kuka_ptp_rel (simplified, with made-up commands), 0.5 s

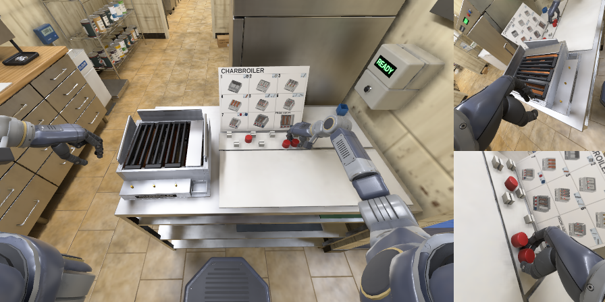R joints 44 53 -58 54 61 -55 -51, 643 -325 29, 14 -16 -98, 77 64 0, 28, tips 16 25 124, 24 68 125, 6 69 125, -9 41 61, -21 40 55. L joints 83 60 -50 96 85 -100 -38, 404 401 238, 0 -1 -100, -76 65 0, 25, tips 15 -27 125, 24 -66 126, 7 -67 125, -10 -40 66, -21 -39 60. Torso joints 673. Base. Head 0 52. Camera 109 1 647, 61 0 -79, 0 -100 0

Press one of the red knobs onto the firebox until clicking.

R: PTP_REL {A1 0.28, A2 0.52, A3 0.13, A4 1.23, A5 -0.32, A6 -1.12, A7 1.07}
R: GRIP(13.3)
R: SET_thumb({thumb_x 0.2, thumb_y 1.6, thumb_z 0.6})
R: SET_middle({middle_x 0.1, middle_y -1.1, middle_z -0.2})
R: SET_ring({ring_x -0.1, ring_y 0.9, ring_z -3.6})
R: SET_little({little_x -0.9, little_y 0.6, little_z -2.7})
L: GRIP(25.1)
